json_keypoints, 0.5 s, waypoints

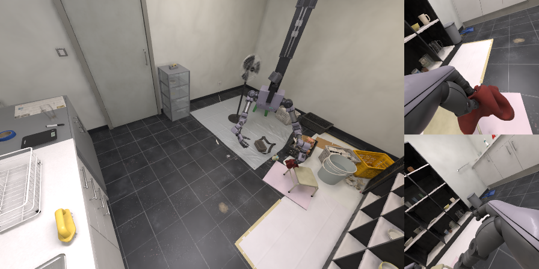R 638 -56 570, -6 97 -25, 100 6 0, 96, tips 15 -12 123, 26 105 124, 5 106 125, -16 106 122, -40 102 103. L 510 493 408, -7 -21 -98, -97 -21 12, 1, tips 15 -37 125, 21 -54 127, 5 -52 126, -11 -47 122, -28 -49 110. Base. Camera 2016 -52 1747, -69 -29 -66, -43 90 6
{"right": {"points": [645.5, -171.4, 599.8, 580.2, -59.2, 569.8, 696.0, -51.9, 569.4], "thumb": [15.0, -12.1, 123.1], "index": [25.9, 105.4, 124.4], "middle": [5.0, 106.3, 125.3], "ring": [-16.1, 106.2, 121.7], "little": [-39.7, 102.0, 103.2]}, "left": {"points": [518.7, 518.5, 525.4, 500.0, 491.0, 409.6, 520.7, 495.5, 407.2], "thumb": [14.9, -36.5, 124.8], "index": [21.0, -53.7, 126.6], "middle": [5.0, -52.0, 126.1], "ring": [-10.8, -47.2, 122.1], "little": [-28.4, -48.6, 109.5]}, "base": [0.0, 0.0, 0.000]}

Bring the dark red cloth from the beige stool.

{"right": {"points": [645.7, -171.7, 600.0, 580.5, -59.5, 570.0, 696.2, -52.2, 569.6]}, "left": {"points": [545.3, 420.0, 570.5, 524.4, 388.9, 456.1, 544.2, 386.1, 455.0], "thumb": [20.9, -75.8, 103.7], "index": [18.9, -29.1, 114.8], "middle": [5.0, -40.6, 119.8], "ring": [-10.3, -47.1, 122.0], "little": [-28.6, -48.8, 109.5]}, "base": [-0.1, -0.1, 0.000]}
